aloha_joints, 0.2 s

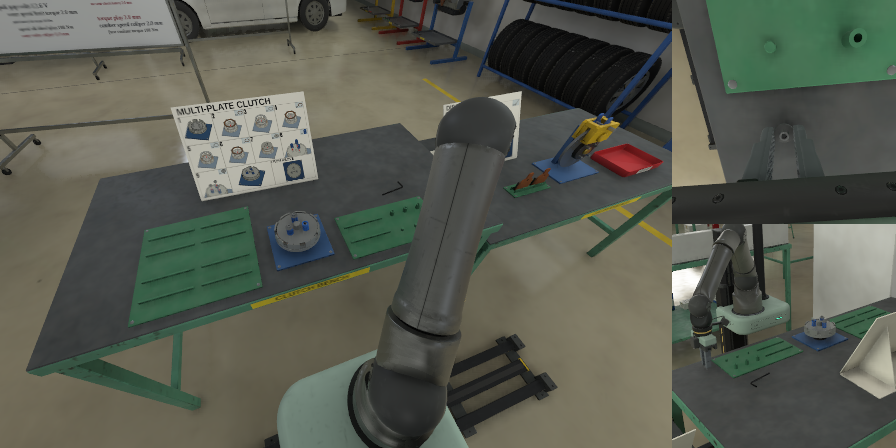R joints 36 41 -16 88 13 53 -146, 433 -427 24, 0 0 -100, 100 0 0, 19. Torso joints 469. Base. Camera 6 124 626, 62 -22 -75, -34 -94 0
[0.630, 0.709, -0.286, 1.534, 0.226, 0.929, -2.555, 0.17, 0.469, 0.000, 0.000, 0.000]

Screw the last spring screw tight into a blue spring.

[0.631, 0.709, -0.286, 1.535, 0.226, 0.929, -2.555, 0.00, 0.469, 0.000, 0.000, 0.000]
